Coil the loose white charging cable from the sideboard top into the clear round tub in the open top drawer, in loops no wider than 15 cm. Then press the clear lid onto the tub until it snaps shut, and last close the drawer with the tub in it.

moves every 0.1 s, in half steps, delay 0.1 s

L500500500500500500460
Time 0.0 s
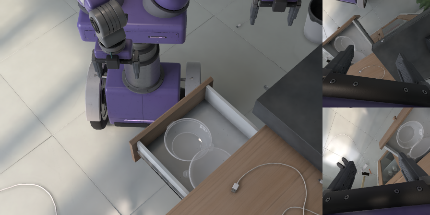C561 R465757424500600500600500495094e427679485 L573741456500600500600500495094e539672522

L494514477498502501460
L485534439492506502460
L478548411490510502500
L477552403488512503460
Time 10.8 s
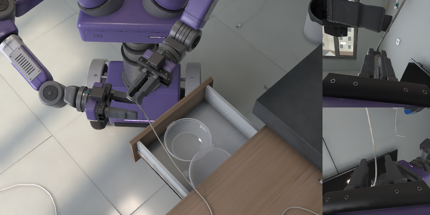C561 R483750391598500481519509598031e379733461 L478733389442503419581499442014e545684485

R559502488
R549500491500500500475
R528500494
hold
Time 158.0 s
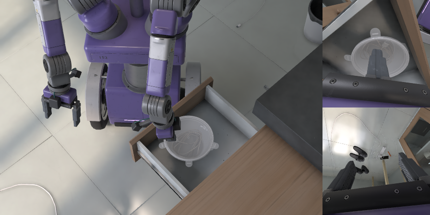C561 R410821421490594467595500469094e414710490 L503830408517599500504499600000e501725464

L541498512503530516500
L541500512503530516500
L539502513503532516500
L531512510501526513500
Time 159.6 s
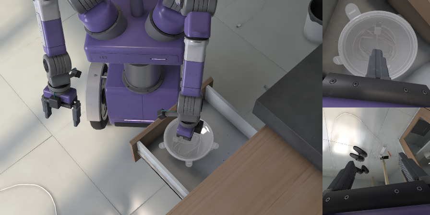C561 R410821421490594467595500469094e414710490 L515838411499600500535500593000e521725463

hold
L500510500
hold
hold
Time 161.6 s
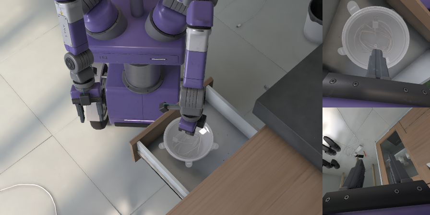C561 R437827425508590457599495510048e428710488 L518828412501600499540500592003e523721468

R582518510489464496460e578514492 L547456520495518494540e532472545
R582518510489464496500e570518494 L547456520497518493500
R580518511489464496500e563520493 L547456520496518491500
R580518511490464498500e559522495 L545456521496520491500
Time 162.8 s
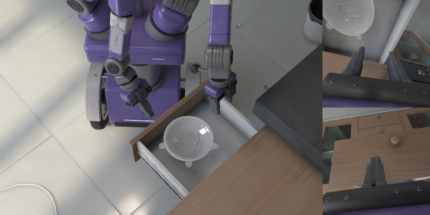C561 R485840435544579458569500573000e466723486 L542804423512599489568500573050e536708495

hold
R498500501
R502500499 L503498501499502498540
R512500488 L517484508497504497540
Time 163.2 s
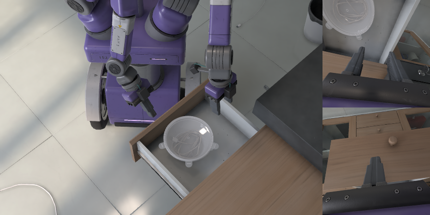C561 R485840435545579458568500573000e468724486 L543804423513599489568500573050e536709494

R523500474 L534470515493508494540
R528500470 L545462521493510494537
R527500468 L547462520493510494500
R530500464 L544462519492508493500
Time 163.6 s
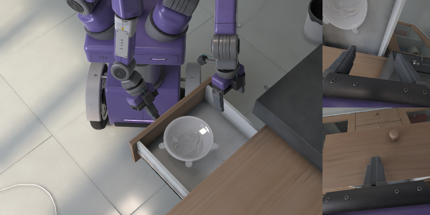C561 R490840430545579458568500573000e468725485 L550798426515597484572500569092e539707502

R542498452500502500500 L545464517492508493500
R555498437 L547464516495510494500
R562498429e502524471 L546464518495510494500
R565498426e499530465 L543462517492510493500
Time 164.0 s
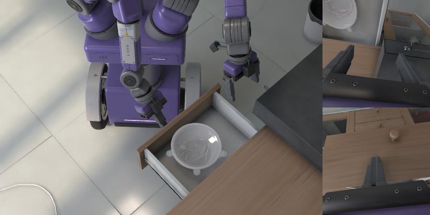C561 R498840421543580459569500573000e466727482 L559789431519596477577500564094e542706512

R567498425e490532459 L542466516493508494500
R568498424e476536449 L527480510497504497500
R567498425498498496500e462542438 L510494502
R563500431e443550429
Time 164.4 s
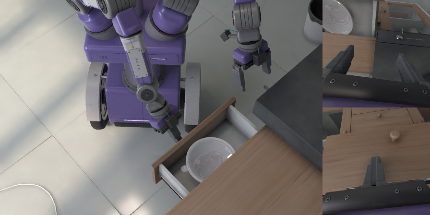C561 R510841408543580459569500572000e463733472 L566783434521594472580500560094e544707521

R556498436e430560425
R556496436497500497500e439574431
R562494429e462590441
R562494429e489592457
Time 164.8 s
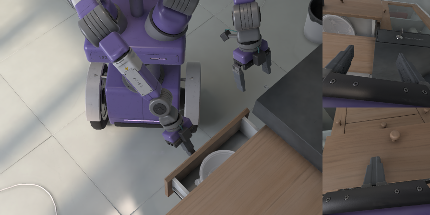C561 R521841396543580459569500573000e450745457 L566783434521594472580500560094e544707521

R553494438e508578474
R543496449e517564485 L502500499
R534496460
R528496465
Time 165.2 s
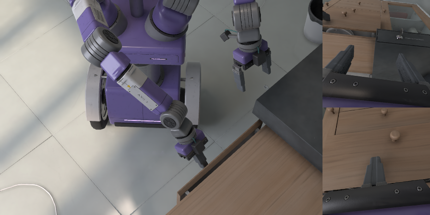C561 R530841385543580459569500573000e450761451 L566783434521594472580500560094e544707521

R526496470
R524496471
R522494472
R520496476
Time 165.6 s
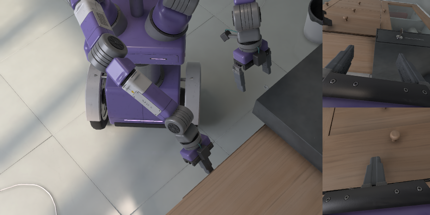C561 R534841381544580459568500573000e454769451 L566783434521594472580500560094e544707521

hold
hold
hold
hold
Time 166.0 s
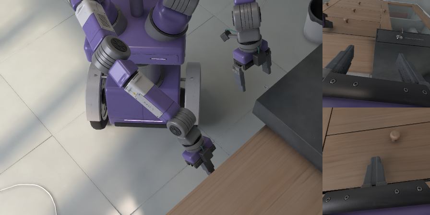C561 R535841380544580459568500573000e456772451 L566783434521594472580500560094e544707521

hold
L503502497
hold
hold
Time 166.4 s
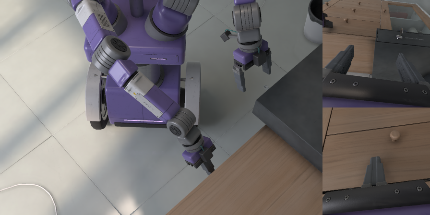C561 R535841380544580459568500573000e456772451 L566783433521594473580500560094e544707521

L500502500
hold
R499496498
R483498517
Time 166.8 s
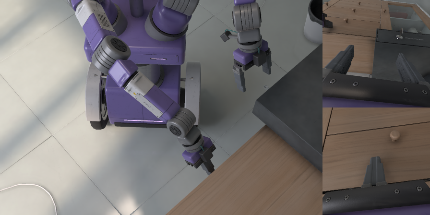C561 R535841380544580459568500573000e456772451 L566784434521594472580500560094e544707521

R462498537497500499540
R444490546499500498540
R436478543500500500540
R426464536501500502540
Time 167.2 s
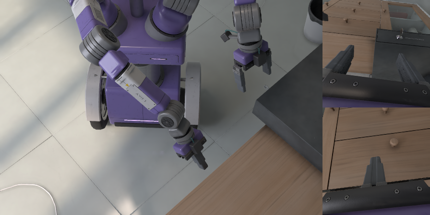C561 R527839386545579458569500573000e449759451 L566784433521594473580500560094e544707521

R423450533503500501540
R419444531502500499540
R419446531500500500540e424436526
R419446529500500500540e421444530
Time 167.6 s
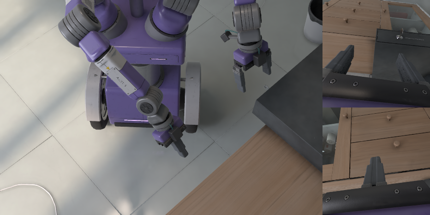C561 R510829393545579458569500573005e437742456 L566784433521594473580500560094e544707521

R432454525501500502540
R465474514501498502540
R492492506500498500540
R500500500500500500539
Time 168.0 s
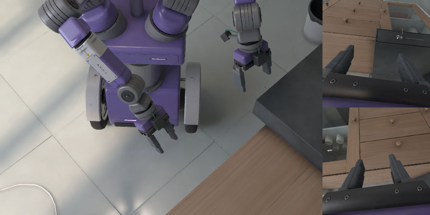C561 R499821397545579458568500573062e424733461 L566784434521594473580500560094e544707521

hold
hold
hold
hold
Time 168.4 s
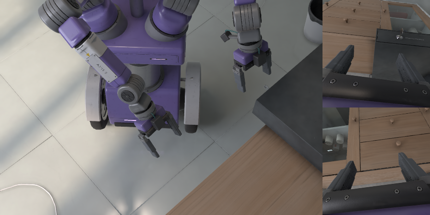C561 R499821397545579458569500573094e424732461 L566784433521594473580500560094e544707521

hold
hold
hold
hold
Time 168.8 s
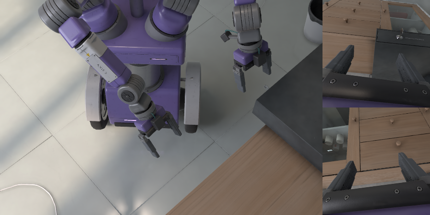C561 R499821397545579458569500573094e424732461 L566784433521594473580500560094e544707521

hold
hold
hold
hold
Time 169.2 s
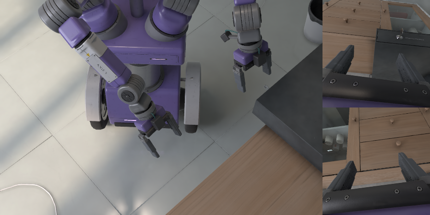C561 R499821397545579458569500573094e424732461 L566784433521594473580500560094e544707521

hold
hold
hold
hold
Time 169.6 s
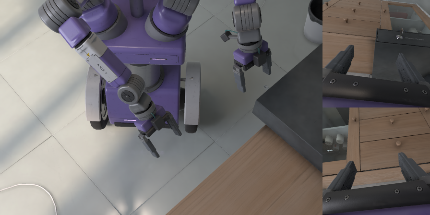C561 R499821397545579458569500573094e424732461 L566784433521594473580500560094e544707521

done
